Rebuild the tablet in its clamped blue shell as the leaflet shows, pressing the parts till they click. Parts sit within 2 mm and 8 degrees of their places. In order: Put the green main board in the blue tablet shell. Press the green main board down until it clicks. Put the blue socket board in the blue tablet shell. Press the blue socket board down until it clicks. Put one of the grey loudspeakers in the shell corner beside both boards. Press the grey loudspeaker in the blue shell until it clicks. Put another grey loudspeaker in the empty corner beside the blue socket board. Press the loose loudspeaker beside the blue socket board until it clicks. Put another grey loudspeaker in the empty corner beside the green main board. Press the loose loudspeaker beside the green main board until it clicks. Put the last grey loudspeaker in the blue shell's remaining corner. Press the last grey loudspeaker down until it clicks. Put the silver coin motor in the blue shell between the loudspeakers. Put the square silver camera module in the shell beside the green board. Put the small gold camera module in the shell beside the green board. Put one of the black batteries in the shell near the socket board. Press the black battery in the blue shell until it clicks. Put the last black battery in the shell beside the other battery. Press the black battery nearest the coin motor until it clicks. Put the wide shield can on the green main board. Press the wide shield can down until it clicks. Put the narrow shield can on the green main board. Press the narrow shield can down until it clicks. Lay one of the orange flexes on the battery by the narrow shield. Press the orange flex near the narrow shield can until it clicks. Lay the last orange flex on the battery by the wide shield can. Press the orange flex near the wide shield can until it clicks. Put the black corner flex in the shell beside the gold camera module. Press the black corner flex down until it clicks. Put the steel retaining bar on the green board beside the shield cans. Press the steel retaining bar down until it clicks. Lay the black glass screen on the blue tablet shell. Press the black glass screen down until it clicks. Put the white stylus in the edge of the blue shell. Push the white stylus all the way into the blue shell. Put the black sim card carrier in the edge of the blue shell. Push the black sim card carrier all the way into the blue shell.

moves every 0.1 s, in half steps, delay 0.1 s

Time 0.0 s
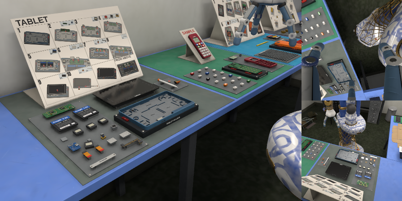C526 R577547442500600500490500401142t500418647i571541647m429541647e616452379

hold
B501501497
B504505488
B508509475
B512514463
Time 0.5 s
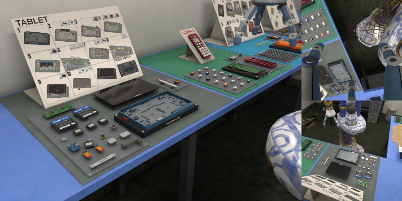C526 R578547442500600500486500401142t500418647i571541647m429541647e615452377

B515518452
B519522442
B522524433
B525526427
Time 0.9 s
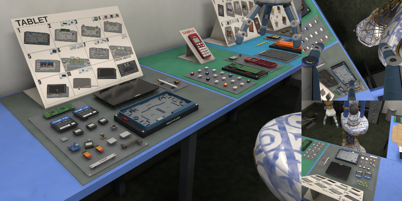C526 R581547441500600499470500405142t500418647i571541647m429541647e607452371

B526528422
B527529420
B527529419
B526529421
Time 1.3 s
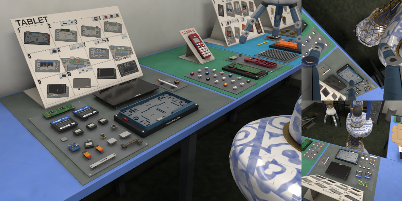C526 R585547438500600499449500414142t500418647i571541647m429541647e594452364

B525527426
B523525432
B520522440
B516519450
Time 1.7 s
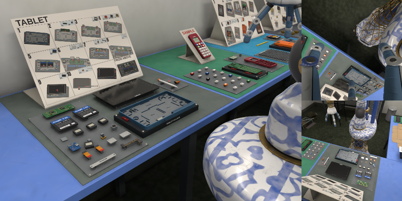C526 R587547435500600499433500426142t500418647i571541647m429541647e582452361

B513515461
B509510473
B504505486
hold
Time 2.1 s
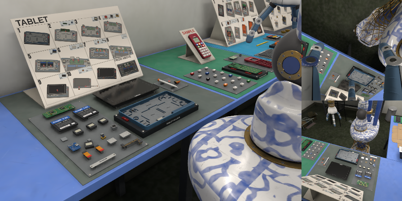C526 R588547434500600499427500431142t500418647i571541647m429541647e577452360

hold
hold
hold
hold
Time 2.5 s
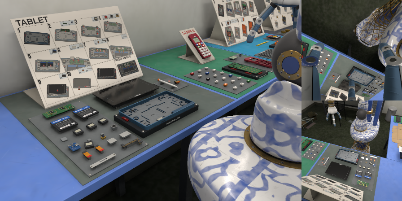C526 R588547434500600499427500432142t500418647i571541647m429541647e577452360

R500502500
R500512500e500512500
R500528500e500530500
R500542500e500542500
R500548500e499544502
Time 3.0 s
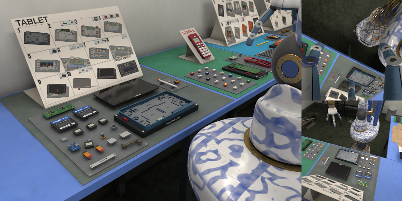C526 R588551434500600499427500432142t500418647i571541647m429541647e576457360

R500548500e499542502
R500540500e501542498
R500522500e503534495
hold
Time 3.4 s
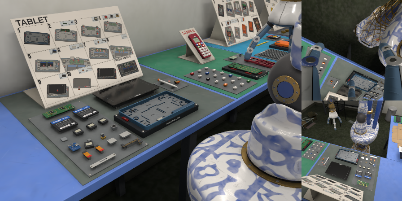C526 R589560433500600499427500432142t500418647i571541647m429541647e577466360

hold
hold
hold
hold
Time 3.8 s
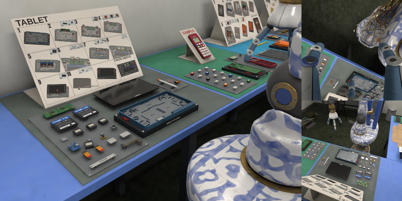C526 R589561433500600499427500432142t500418647i571541647m429541647e577466360

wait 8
R497500501
R488500498t500506500i495497500m505497500
R474502493500502500500t500512500i490494500m510494500
R451504486500506500500i490494500m510494500
R429504481500508500500t500509499i491495499m509495499
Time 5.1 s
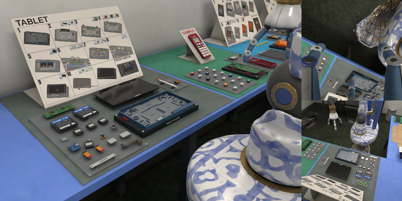C526 R585561433500600499426500432131t500427647i564537647m436537647e578466358

R403506474500508500500t500506500i491495500m509495500
R387508470499510502500t500506500i490495500m510495500
R380510466499512502500t500506500i490494500m510494500
R378510465499512502500t500507500i490494500m510494500
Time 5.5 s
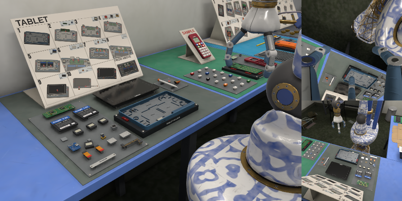C526 R564562427501600500422501438108t500435647i553531647m447531647e579466355

R375508466501512503500t500507500i490494500m510494500
R375508466500510504500t500508500i492495500m508495500
R376510464498510504500t500508500i496498500m504498500
R377510467498512504500t500509500i497498500m503498500
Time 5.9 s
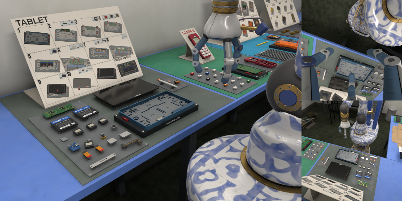C526 R539564420501600500417501444086t500444647i542524647m458524647e574466358

R375508466498512504500t500509500
R375508466498512504500i487492498m513492498
R375510466500512504500t500501500i499500500m501500500
R377510467500512504500t500501500i501501500m499501500
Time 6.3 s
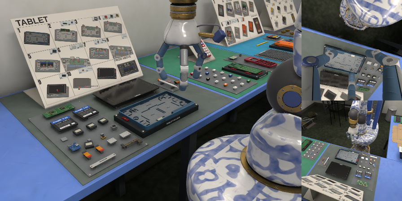C526 R513566414502600500412501452070t500454647i536520646m464520646e564465366

R388508468498510504500
R399506472498508504500
R417506477498508504500
R435504482
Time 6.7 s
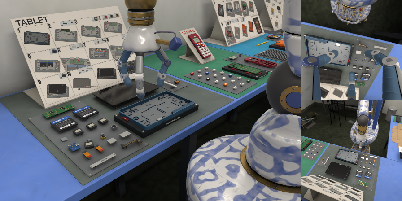C526 R491568408501600500409501459075t500454647i539523647m461523647e551467372

R455502487501504503500
R471502494
hold
hold
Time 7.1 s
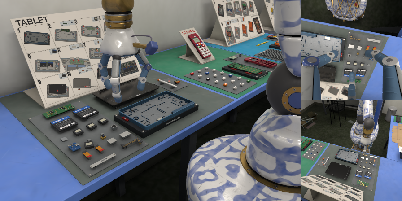C526 R483568406500600500408500461075t500454647i539523647m461523647e547468373

R500500500
hold
R497500501t500503499i498499499m502498499
R492504507500506500500t500508493i493496492m507496492
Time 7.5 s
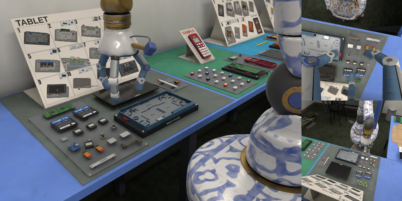C526 R482569406500600500408500461075t500454647i539523646m461523646e547468373

R479510514498514499500t500511490i490494489m510494489
R459518526498526499500t500510495i494496499m506497499
R441528539500538500500t500514496i483490494m517490494
R421536551499550502500t500500499i499499497m501500497
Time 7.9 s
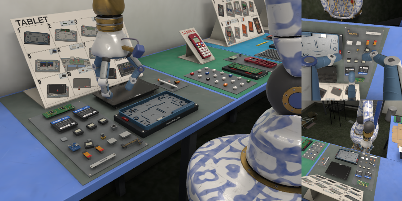C526 R475572411501600500403501478050t500468639i529517641m471517641e538471378

R408542560499558502500t500498497i501501495
R400546565499562502500t500500497i501501498m499501498
R400548565502562501500t500499497i504502499m496502499
R400548565502562501500t500498499
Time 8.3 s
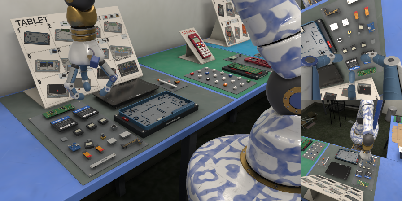C526 R455581424501600499402501521046t500469635i527515636m474516636e519484388

R401548563501562503500t500497500
R409544561501558503500
R419538555501552503500
R434532544501542503500
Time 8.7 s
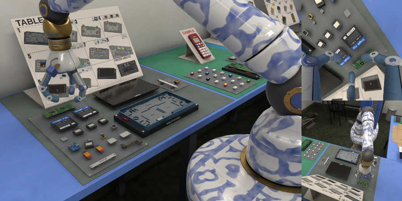C526 R436590436501600499419502558052t500466635i530517635m470517635e502505396

R447524536501534503500
R464516526501524503500
R477510517501514503500
hold
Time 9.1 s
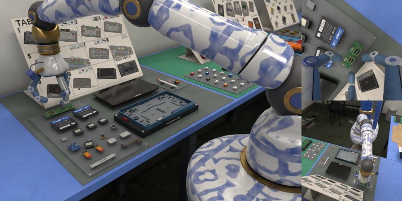C526 R428594442501600499431501572052t500466635i530517635m470517635e496520400

R496500503502502501500
hold
hold
R502508501
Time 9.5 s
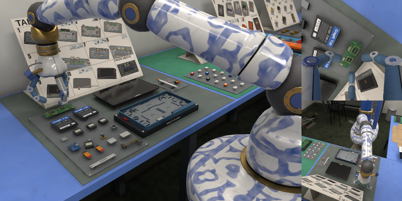C526 R428595442500600500431500573052t500466635i530517635m470517635e496520400

R504518505
R506526505501498498500
R508530506503498499500
R504528505
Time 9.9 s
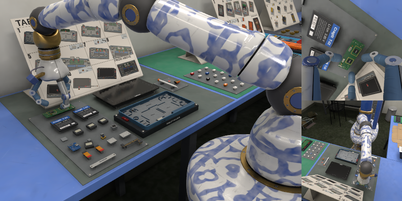C526 R429599444501600501431500572052t500466635i530517635m470517635e496521401

R503522504
R500516500
R500512500
R500506500
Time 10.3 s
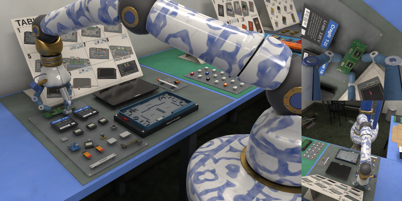C526 R429603444501600501431500572052t500466635i530517635m470517635e496522401

hold
R500500500
Rt500503497i497499497m502499497
Rt500506497i496498497m504497497
Ri496498498m504497498
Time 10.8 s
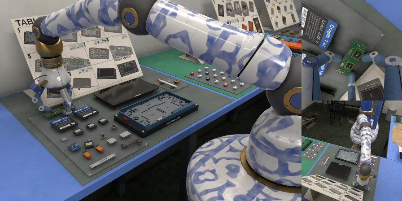C526 R429604444501600501431500572049t500468634i528516634m471517634e496522401

Rt500498501i496498500m504498500
Ri496497500m504497500
Ri498499500m502499500
Rt500502499i498498498m502498498
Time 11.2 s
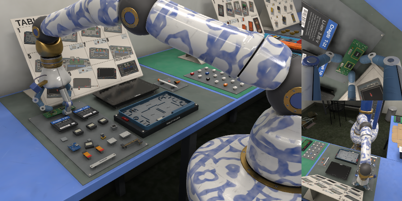C526 R429604444501600501431500572042t500467634i524514632m476514632e496522401

Rt500504499i497498498m503498498
Ri497498498m503498498
Rt500505497i496498498m504498498
Ri497498499m503498499
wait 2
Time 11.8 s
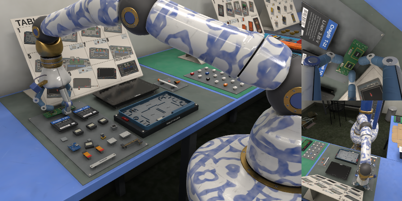C526 R429604444501600501431500572037t500470632i521513631m479513631e496522401

R500492500t500504499i496497499m504497499
R500480500
R502462501
R506452501
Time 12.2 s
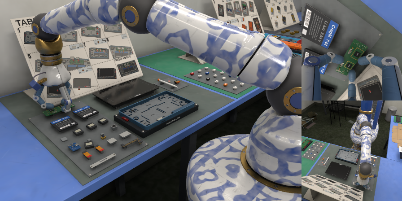C526 R429600444501600501431500572036t500471632i520513632m480513632e496520401

R520456501
R539468503504500502500
R569484502505500503500
R596494503507500504500
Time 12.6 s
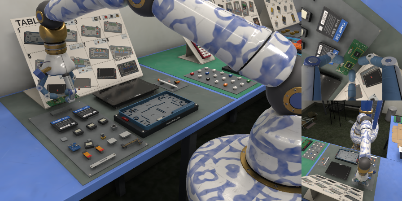C526 R437593445499600503431497572035t500471632i520513632m480513632e502507398

R614498506507500504500
R622498508509502505500
R629500509509502505500e568424474
R630500507508502502500t500505499m503497499
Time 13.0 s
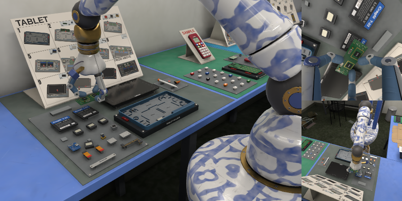C526 R462593446494599510431489572035t500471632i520513632m480512631e517488393

R627500508508500502500
R622500508507500504500
R609500508507502504500
R592500505506502501500
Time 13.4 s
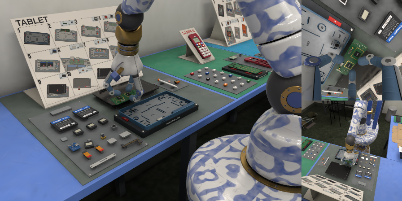C526 R487593448490598515432482572034t500471633i520513632m481512632e531477390

R571502506504500500500t500505498
R552506505502500501500m502498499
R529512501m501498499
R511516501501502498500i498498499
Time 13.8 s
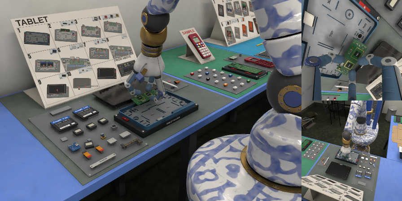C526 R498594448489598517433480571034t500471633i520513632m481513632e537475390

Ri499498499
R500504500t500504499
Rm500498500
hold
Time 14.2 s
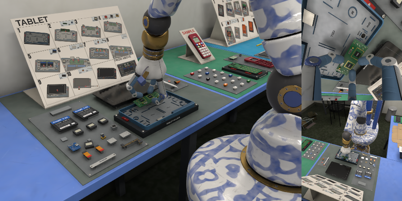C526 R499595448490598518433480572034t500471633i520513632m481513632e536475390

Ri500498500
R503506499498496504500t500503498m499499500
R504512497495494506500i501498500
R504514497495496506500t500503499
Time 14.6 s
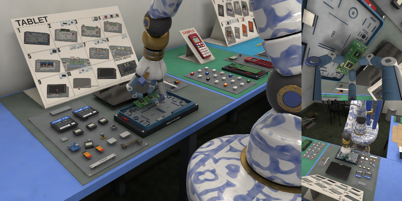C526 R499597448488598516432480570034t500472633i520513632m481513632e537475392

R501510498i501499500
Rt500501500i503500501m496500501
R499496502t500497501i508502503m492503503
R498494504t500494502i511504505m489505505
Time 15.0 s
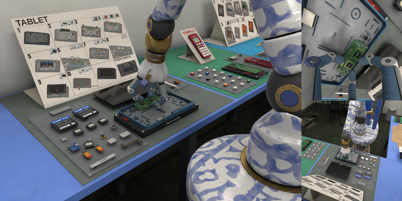C526 R499598448487598515432480570037t500471634i521514633m479513633e537476393

R498494504t500493503i510505504m490504504
Rt500494502i505503502m495503502
R500498500
Rt500499500
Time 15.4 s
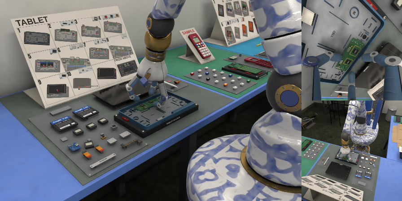C526 R499597448486598515432480570055t500464637i530518636m470518636e538476393

Rt500501500
hold
R500498500
R500486500
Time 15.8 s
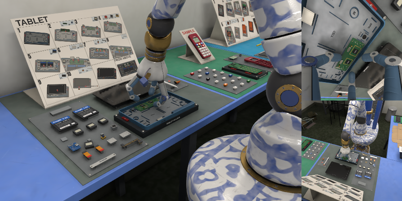C526 R499597448486598515432480570054t500465637i530518636m470518636e538476393

R497474501t500498502i503501503m497501503
R486468504502500501500t500493508i506503508m494503508
R475470509501500503500
R471478512503500504500
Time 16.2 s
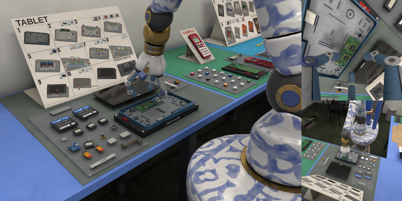C526 R496591449486598516432479570066t500459643i536520643m464521643e539474390

R477490510501500503500
R486496504
hold
hold
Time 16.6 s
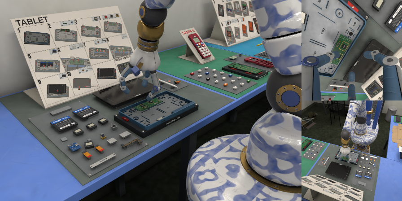C526 R493590450485598516432478570068t500458645i536521644m464521644e538475391

hold
R499510502
R499520502
R499524502
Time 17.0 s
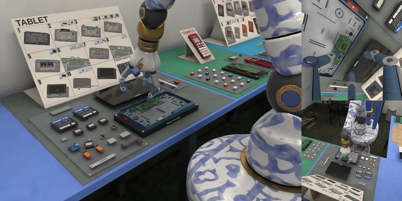C526 R493592451484597516432478570068t500458645i536521644m464521644e537476392

R502522501
R502520501
R500520500
R499524502
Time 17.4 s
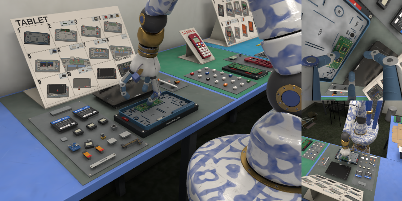C526 R493595450485598515432478570067t500460643i536521644m464521644e536477393

R498526504
Rt500496502
R495524504t500495503
Rt500494504
